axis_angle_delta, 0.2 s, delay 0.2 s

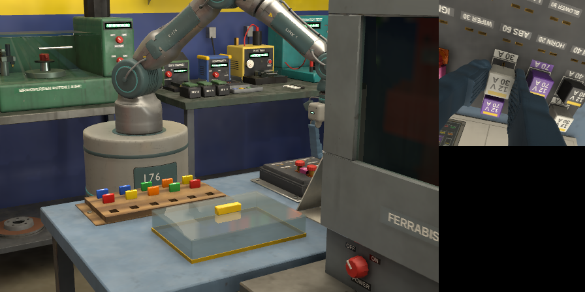R 555 353 80, 0 0 -100, 1 100 0, 27. Base. Camera 1811 -702 499, -85 48 -24, 49 87 0

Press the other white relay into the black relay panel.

position: 0.0 0.0 -0.3; rotation: -0.99 0.12 -0.01 0.6; gripper: 0.0
base: 0.0 0.0 0.0
